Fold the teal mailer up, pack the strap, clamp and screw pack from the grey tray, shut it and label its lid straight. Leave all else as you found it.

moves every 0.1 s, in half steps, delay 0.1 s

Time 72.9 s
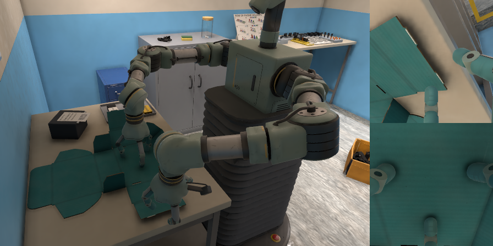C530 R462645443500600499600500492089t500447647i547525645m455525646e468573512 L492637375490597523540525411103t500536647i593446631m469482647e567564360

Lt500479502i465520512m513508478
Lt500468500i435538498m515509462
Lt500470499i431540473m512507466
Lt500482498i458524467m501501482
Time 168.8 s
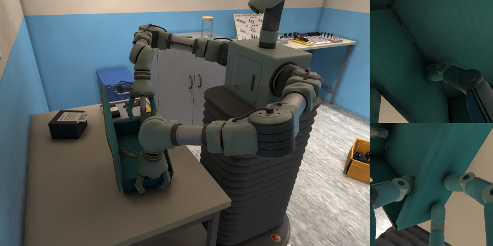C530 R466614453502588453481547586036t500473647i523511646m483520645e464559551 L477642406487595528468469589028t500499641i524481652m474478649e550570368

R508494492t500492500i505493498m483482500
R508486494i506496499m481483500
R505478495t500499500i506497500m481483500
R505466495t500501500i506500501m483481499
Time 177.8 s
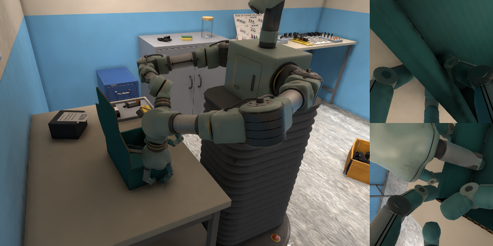C530 R489623423511558419493582557009t500501647i516510609m484509608e464590538 L480644411491599514454483587017t500518651i504497642m477487648e546566372

Li489512490
Li489513488
hold
hold
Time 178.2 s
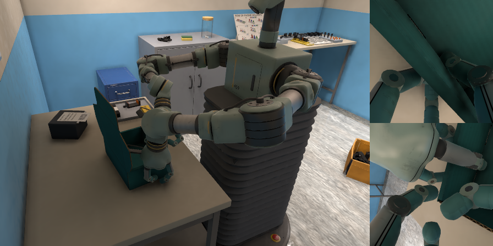C530 R489623423511558419493582557009t500501647i516510609m484509608e464590538 L480644411491599514454483587020t500521653i494502637m477487648e546566372

R500506500 Li507498503
R498516499 Li512496505
R498522501 Li512497505m501501500
R497522503 Li514498505m502502501
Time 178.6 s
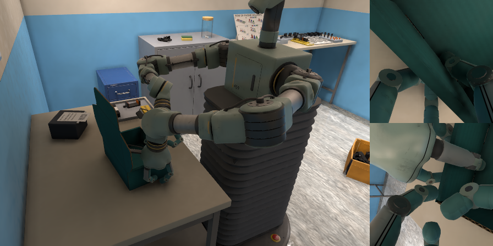C530 R488625423511558419493582557009t500501647i516510609m484509608e464591538 L480644412490598515454483587015t500520652i499499639m477487648e546566372

R499520504 Li509502503m502501501
R499520504 Lt500497499i502506501
R498520506
R498524506 Li490505495
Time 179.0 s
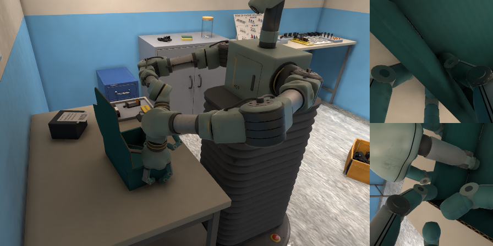C530 R488627423511557419492582557010t500498647i516510609m484509608e464593539 L480644411490599514454483587017t500519652i506497642m479489649e546566372

Li487506493m502501501
R500520500t500505498 Lm503501501
Rt500507497 Li495505497
Rt500508496 Li500503500m500500501
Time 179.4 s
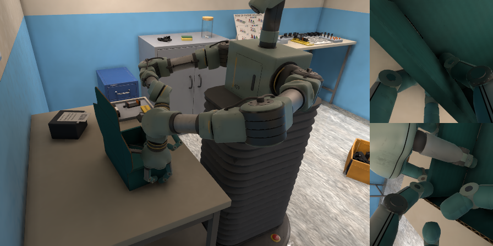C530 R488628424511556418492583556013t500494650i516510609m484509608e464595540 L480644411491599514454483587013t500519652i497499639m481490649e546566372

R499516498t500509495 Li501503501m497499501
Rt500510495
R499518498t500511494
R501522496
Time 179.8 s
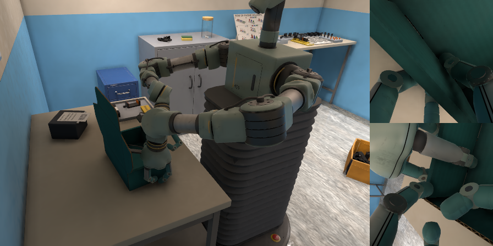C530 R488628424511556418492583555013t500494649i516510609m484509608e465595540 L480644411491599514454483587013t500519652i497499640m481490649e546566372

R502526494t500512494
R502532494
R502534494 Li500503499
Rt500514493 Li496504497
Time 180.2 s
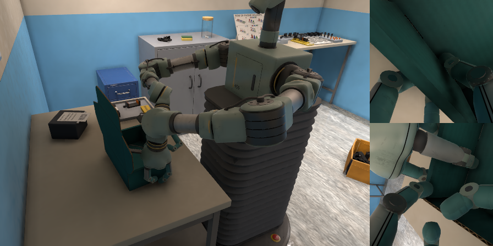C530 R488629424511555417492583555013t500493649i516510609m484509608e465596540 L480644411490599514454483587013t500519652i497498640m481490649e546566372

Rt500518491 Li494505495m501501500
Rt500520490 Li492506494m504502500
Rt500521489 Li492506494m506503500
Rt500522488 Li492506494m503502500
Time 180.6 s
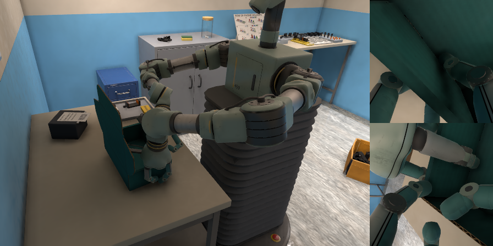C530 R489629423511555417491584554014t500492650i516510609m484509608e465597540 L480643411490598514454483587014t500518652i494497640m482491650e546566372

Rt500521488 Lt500507500i505497505m493494499
Rt500521488 Lt500512499i508495507m494493499
Rt500522487 Lt500510498i511493508m494493499
Rt500523486 Lt500511498m494493498
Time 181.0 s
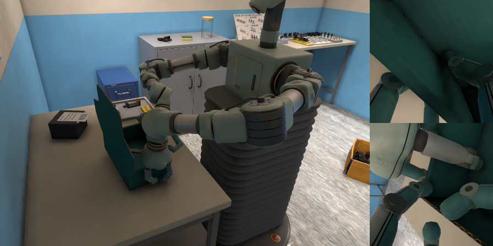C530 R489629423511554417491584554014t500493650i516510609m484509608e465597540 L480644412490598515454483587021t500526651i499494645m480488648e546566372

Rt500524486 Lt500501500i500500499m493495498
Rt500524485 Lt500496501i496503497m496498497
Rt500525484 Lt500493502m501503498
Rt500526484 Lt500492501i497502498m504505500
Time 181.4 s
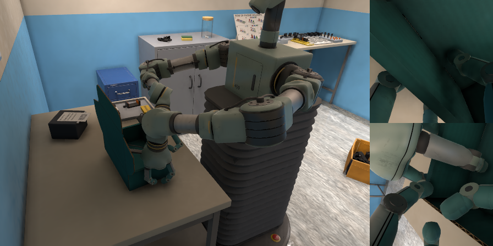C530 R489629423511554417491584554013t500494649i516510609m484509608e465597540 L480644412490599514454483587028t500529651i501493645m475484645e545566372

Rt500526483 Lt500490500m505504501
Rt500526483 Lt500488499
Rt500526482 Lt500490499
Rt500527482 Lt500496499
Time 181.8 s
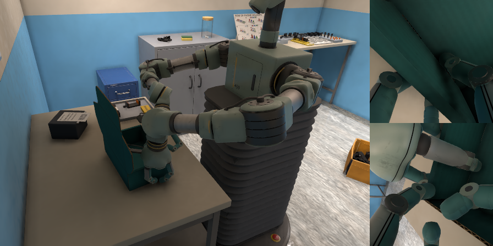C530 R488628423511554417492584553011t500497648i516510609m484509608e465596540 L480644412490598514454483587016t500518652i499494644m479488646e545566372

Rt500527482 Lt500503498
Rt500526481 Lt500509498
Rt500526481 Lt500509498m500500501
Lt500506499i501501500
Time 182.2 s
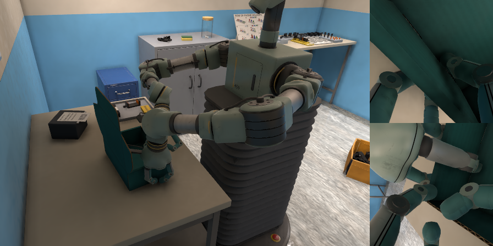C530 R488628423511554416492584553010t500499647i516510609m484509608e465596540 L480644412491599514454483587018t500523650i499494644m480488646e545566372

Lt500496498i503502500
L499500498t500492498i504503500
Lt500491498
Li503502500
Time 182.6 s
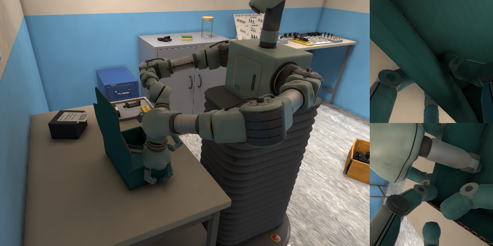C530 R488628423511554417492584553009t500499647i516510609m484509608e465596540 L480644412491599514454483587016t500520648i501497644m480488647e545566372

L499498498t500494499i504502501
Rt500525482 Lt500492498i505503501m501501499
Lt500490497i506504501
Lt500488496
R502540501 Lt500487495i506506501
R502544501 Lt500487493i505507501
R502546501
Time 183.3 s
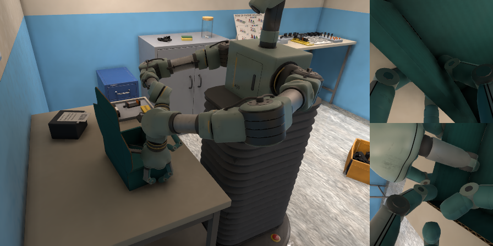C530 R488628423511554416492584553009t500499647i516510609m484509608e465596540 L480644412491599514454483587013t500517648i504496644m481489646e545566372

R501550502e502508492
Rt500525481
hold
hold
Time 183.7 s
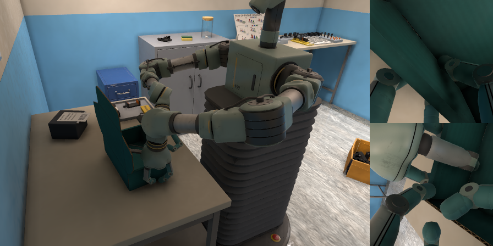C530 R488628423511553416491585553011t500496648i516510609m484509608e465596540 L480644412491599514454483587013t500516647i504496645m481489646e545566372

hold
Rt500528480 Lt500499500i500501500
L500498494t500499500
L502496494t500501500i501500500m499500500
Lt500501499i503499500m498499500
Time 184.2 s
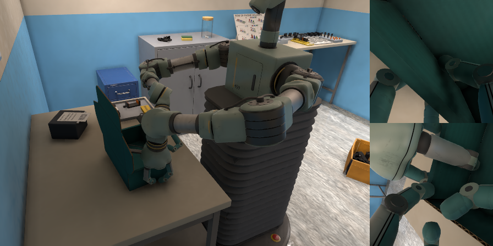C530 R488628423511553416491585553012t500496649i516510609m484509608e465596540 L480644412490599514454483587014t500518648i503495645m481489646e545566372

L501496496t500502499i504498500m496498500
Lt500503499i505497500m496497500
Lt500511499i518491502m489494501
Lt500511499i518491502m492495501
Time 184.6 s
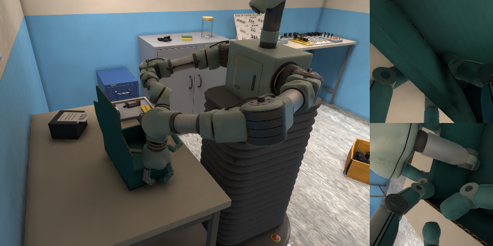C530 R488628423511553416491585552012t500496649i516510609m484509608e465596540 L480643411490599514454483587020t500521648i506494644m478488646e546566372

Lt500507499i515493501m496497500
Lt500501500m501500500
Lt500499500m504502500
R497540505 Lm503502500
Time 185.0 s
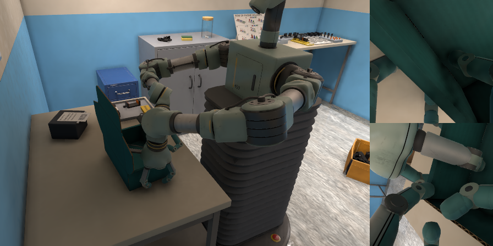C530 R488628423511553416491585552012t500496649i516510609m484509608e465596540 L480643411490599514454483587046t500531647i524485646m471483647e546566372

R497536505 Li501500501
R497528505
R499520502
R502514501
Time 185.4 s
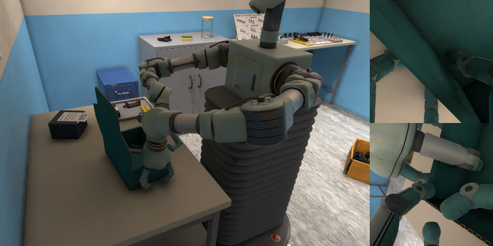C530 R488628424511554416492584553011t500497648i516510609m484509608e465596541 L480643411491599514454483587044t500530647i526485647m474485647e546566372

R502508499
R504502501
R503496505t500522483
R502488509
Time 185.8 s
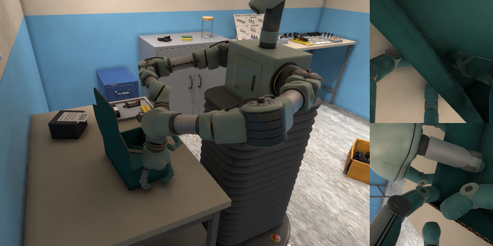C530 R488627422511556418492583555011t500503645i516510609m484509608e464594539 L480644411490599514454483587044t500530647i526485647m474485647e546566371

R496468514t500507495
R490446528t500498502
R480436542508498502500t500494505
R470430550522496504500t500490509
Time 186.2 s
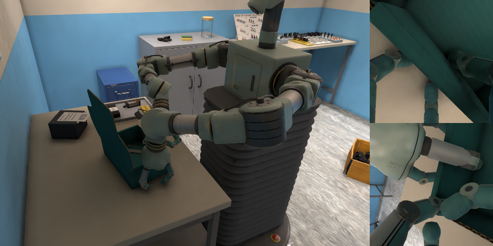C530 R487624425511558419493582557023t500521632i516510609m484509608e463590541 L480644411490599514454483587044t500530647i526485647m474485647e546566371

R463434554535494507500t500488509
R458438555544492508500t500487509
R456442556545492508500t500489506
R453448560545492508500
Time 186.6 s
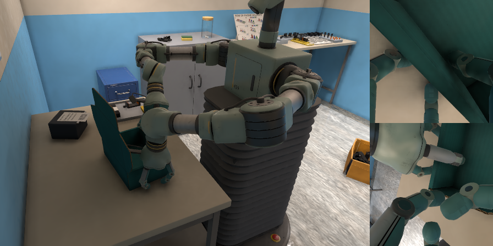C530 R481614433510569429489572568014t500507643i516510609m484509608e462574544 L480643411491599514454483587044t500530647i526485647m474485647e546566371

R452452562545492508500
R451460566545494508500
R459468553538494506500
R474480534526496505500
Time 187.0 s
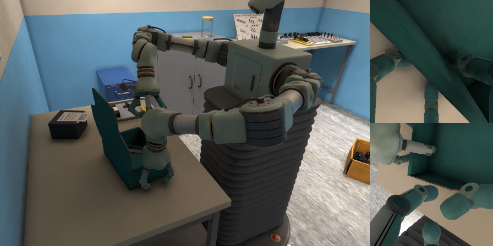C530 R473607444510586449483552584009t500501646i516510609m484509608e464558544 L480644411491599514454483587044t500530647i526485647m474485647e546566371

R490490516
R498496506504500501500
R501498502
hold
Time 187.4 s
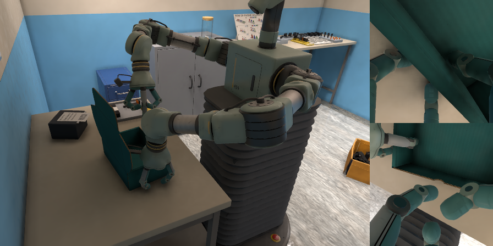C530 R469605448509591459480542589009t500501646i516510609m484509608e465552543 L480644411491599514454483587044t500530647i526485647m474485647e546566371

Rt500499501m499500501
Rt500488505i503502511m497502512
Rt500463509i517510531m482510531
Rt500442505i540523537m460523537
Rt500438497i548527525m452528525
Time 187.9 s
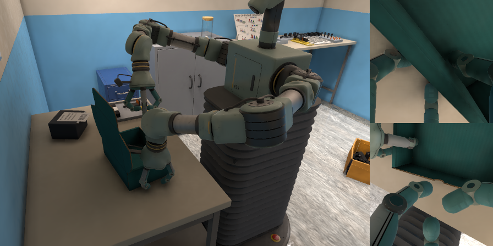C530 R469605448509591459481542589025t500486652i521512623m479512623e465552543 L480644411491599514454483587044t500530647i526485647m474485647e546566371

Ri534519509m466520509
Rt500474493i519511499m481511499
hold
Rt500494497
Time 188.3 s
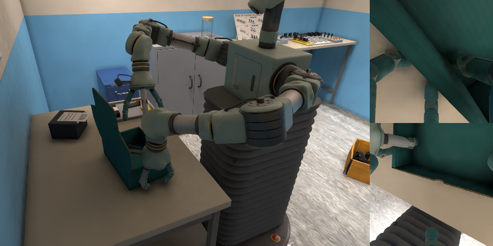C530 R469605448509591459481542589139t500424649i568539648m432539648e465552543 L480644411491599514454483587044t500530647i526485647m474485647e546566371

R501498504t500503499i497498500m503498500 L501496502t500496500i496503500m504502500
R493498519t500512500i490494500m510494500 L501490504496498499500t500495500i495503500m504503500
R484500537502502501500t500512500 L500482506495496497500t500495500i495503500m504503500
R471502561509512498500t500510499i492495499m508495499 L500476508491496495500t500495500i495503500m505503500
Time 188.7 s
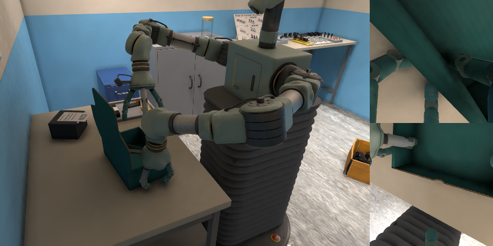C530 R469605449509591459481542589136t500424647i566538648m434538648e465552544 L480643411491599514454483587038t500527647i523487647m476486647e546565371

R460502578517524498500t500506499i492495499m509495499 L500472508491494495500t500495500i495503500m505502500
R453502591523536498500t500505500i491495500m509495500 L500472508491494495500t500495500i495503500m505502500
R446502599528544497500t500505500i490495500m510494500e512468540 L500472506491492495500t500495500i495503500m505503500
R444500601530546496500t500506500i490494500m510494500 L500474506491494495500t500495500i495503500m505503500
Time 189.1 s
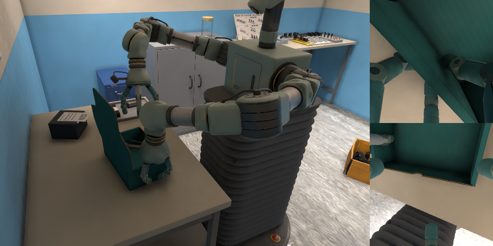C530 R463606460506593465490536593111t500435647i554531647m446531647e465551551 L480640412493599509451488586026t500521647i518490647m482489647e544562374

R441500602532548496500t500508500i490494500m510494500 L500474506490494497500t500494500i494503500m505503500
R441500602532546496500t500508500i496498500m504498500 L500474506490494497500t500494500i494503500m505503500
R441502602532546498500t500508500i496498500m504498500 L500474508491492495500t500499500i494504499m505503500
R442500600532546498500t500508500i497498500m503498500 L500472508491492495500i493505498m501501499
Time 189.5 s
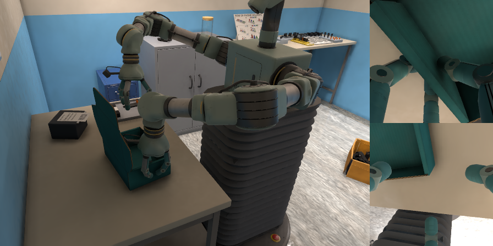C530 R455606475501598478513522597090t500442647i544525647m456525647e468546557 L479636412494600504448493585015t500516647i513492648m487492647e542558376

R444502601532546498500t500497500i498499500m502499500 L500472508491494495500i493505498
R443502603524548496500t500503500i491494499m509495499 L501480504t500499499i494505499
R443504603515552498500t500501500i499499500m501499500 L501488502496498499500t500493497i495504497m505503498
R441504604506556500500t500508499i494496499m506496499 Lt500488495i490507493m511507495
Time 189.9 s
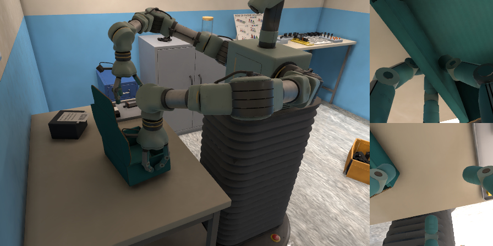C530 R444607494500600497541503591081t500447647i540523647m460523647e469543561 L479632414497600499444499583011t500518648i507495648m488493646e539554379

R443508603502556501500t500504500i503502500m497502500 L502496501500500500500t500484492i485510488m516509491
R443518603500556500500 L505498497500504500500t500485493m514509491
R444530599500556500500 L508498494500510500500i486510489
R450548592502556501500 L509498490500512500500
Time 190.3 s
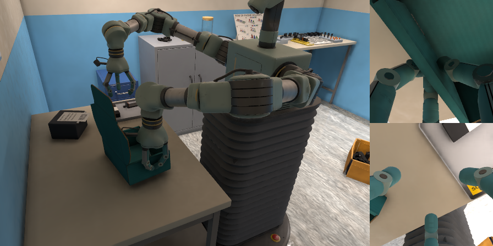C530 R434609511500600499568501574075t500453646i539522646m461522646e471545571 L479631414497600498444500583005t500515647i505495646m493495645e539553379

R454562585502554501500 L509498490500514500500
R460572572502542501500 L509498490500514500500
R467576562500528500500 L509498490500514500500
R475570545499514502500 L509498490500516500500
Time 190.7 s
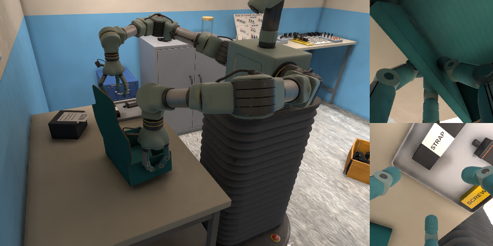C530 R425618525500600500587500550077t500453647i540523646m460523646e472552578 L480632412497600498450500587004t500515647i505495646m493495645e540553378

R485558533 L509498490500514500500
R493534519
hold
hold
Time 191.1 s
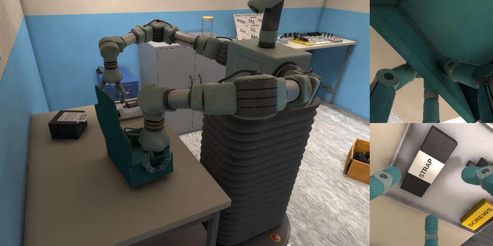C530 R421629532500600500590500544077t500453647i540523646m460523646e472558581 L481632411497600498457500590004t500515647i504494646m493496645e542553377

R502498499 L504496499500502500500i488511490
hold
hold
L502498501
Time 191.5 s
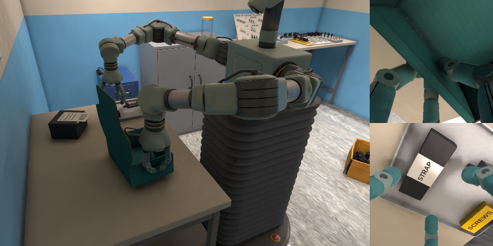C530 R421629532499600500590501545077t500453647i540523646m460523646e472558581 L481632411497600498458500591004t500515647i504494646m493495645e542553377

hold
R504496499
R507496498
hold
R505496497
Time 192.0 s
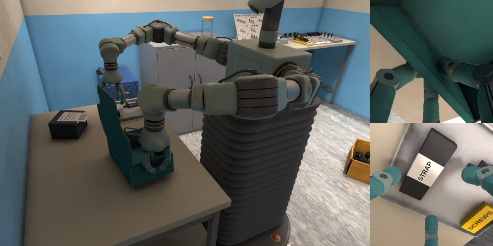C530 R421629532499600500589501545077t500453647i540523646m460523646e472558581 L481632411497600498458500591004t500515647i504494646m493495645e542553377

hold
Li488512491
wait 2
R502532501501502498500 L501504498501504502500
R501566502 L499508498501508502500
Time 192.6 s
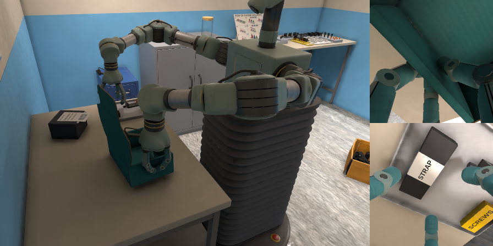C530 R422629532499600500589501545077t500453647i540523646m460523646e472558581 L481632411497600498458500591004t500515647i504494646m493495645e542553377

R501582502 L497514497500512500500
R499570502502500501500 L495516497500514500500
R500540500 L494516498500516500500
R502518501 L495516497500516500500
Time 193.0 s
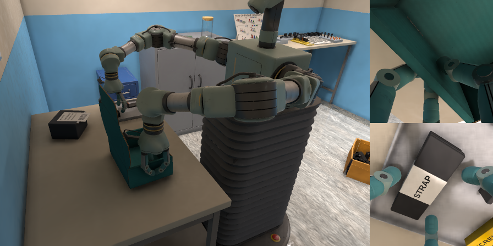C530 R421641532500600500590499544077t500453647i540523646m460523646e470564580 L480634410497600499464500593004t500515647i504494646m493496645e541554377

L497514497500514500500t500485493i489513490
L497514497500512500500
hold
L500504500500506500500
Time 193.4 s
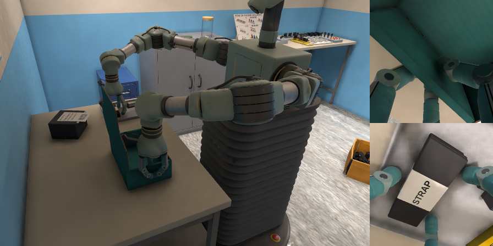C530 R421643532500600501590500544077t500453647i540523646m460523646e470565580 L479637410497600499471500596004t500515647i504494646m493496645e540556378

hold
L502500499
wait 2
Rt500508500i493496500m507496500 Lt500493497i495507496m507504496
R502492499t500512500i490494500m510494500 L503500497t500499500i499500500m501500500
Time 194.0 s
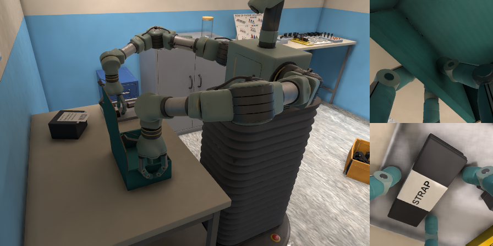C530 R421643532500600501590500544077t500453647i540523646m460523646e470565580 L479637410497600500473500596004t500515647i504494646m492496645e540557378

R503470497t500512500i490494500m510494500 Lt500501500i501499500m499499500
R505442495t500505500i490494500m510494500 L505500495500496500500t500503500i503499500m498499500
R510400484500504500500i499500500m504497500e505446491 L505500495500480500500t500504499i504499499m497499499
R518370470500512500500t500507498i494496498m505497498e506430485 L505492495500466500500t500507499i512495500m493496500
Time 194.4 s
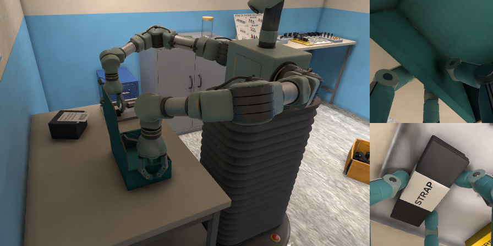C530 R421640532500600501590500544057t500463647i532518647m469518647e470564580 L479637410497600500473500596009t500517647i505492646m491494645e540557378

R533358440500530500500t500513496i489492495m509494496 L509464498499468502500t500508499i513495500m492495501
R548368414500550500500t500516495i484489494m513492495 L513434499499478502500t500504500i511497501m493496502
R562402384500564500500i486489495m512491496 L517408498500480500500t500499500m495497501
R574436365500570500500t500516496i486488495m512490496 L524402496501468498500
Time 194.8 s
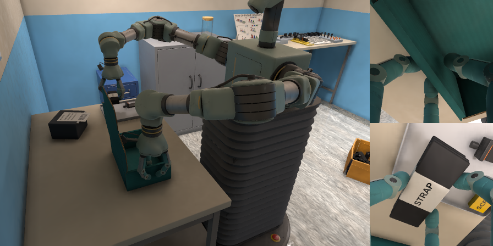C530 R424622526500600500593500536053t500464646i529518646m472517646e471552578 L479635409497600499459500591026t500525646i516489646m484491646e541555377

R579468352501572498500i487488495 L526412495502444499500
R581484346501572498500t500515496m510491496 L529430493502424499500
R583494344500574500500 L531444492502408499500
R583498344500572500500i488487495m510490496 L534452490503402497500
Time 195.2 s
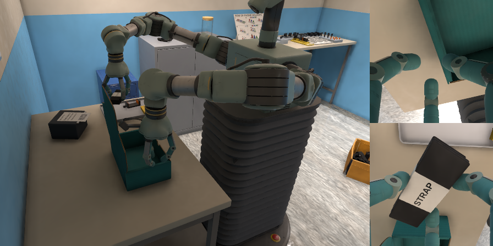C530 R435612505500600500600500498050t500465647i528518646m474517646e468548565 L482620409497600499441499581029t500523646i519488646m481489646e546546376

R583498344498574499500 L537456487503400497500
R583498346498572499500i489486495m509490496 L540460482502400499500
R581496346498574499500 L538466473502400499500
R581498346500572500500 L534470466502400499500
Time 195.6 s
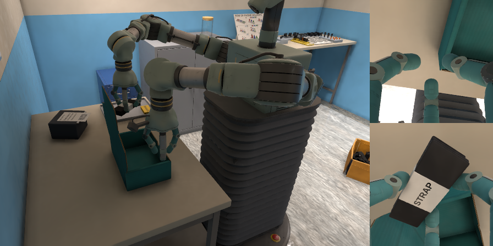C530 R450611476501600500589500453050t500464647i528517646m474517646e466548545 L488612406499600500405500532029t500523646i519488646m480489646e551543374

R581500346500574500500 L524476457501400498500
R579506345500572500500t500516495i489487495m508489496 L515482452500402500500
R573516346498562501500 L508488448500402500500
R566530348498550501500 L502490447500400500500e515504492
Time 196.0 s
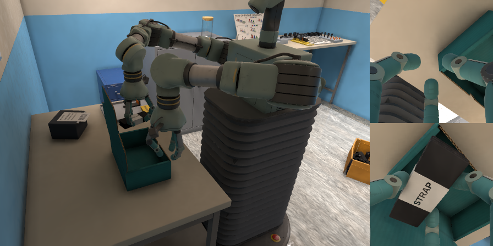C530 R463612451501600501563500422050t500464647i528517646m474516645e468550521 L493608400500600500403500476029t500523646i519488646m480489646e557543370

R552546361498532501500 L498494446500400500500
R538556382i490486495m507490496 L495496449498406499500
R520544425 L495498465498432499500
R508524463
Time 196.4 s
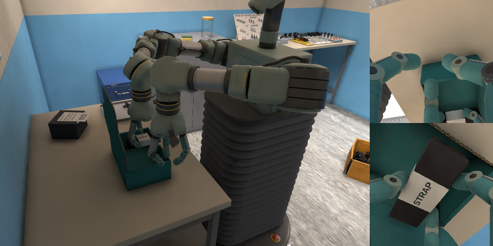C530 R472618427500600500543500410050t500464647i528517646m473516645e477556497 L493607391500600501430500428029t500523646i519488646m480489646e560544369

hold
Rm506490497 L501496504
L501496504500500500500
hold
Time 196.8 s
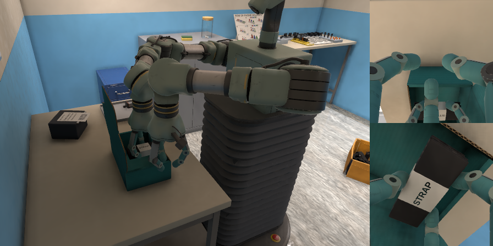C530 R473622421500600500543500410050t500464647i529516646m474516645e479559492 L492608388500600500443500418029t500523646i519488646m480489646e560544368

Ri491486496m505489498
hold
R501498504
R500498508 L502496507
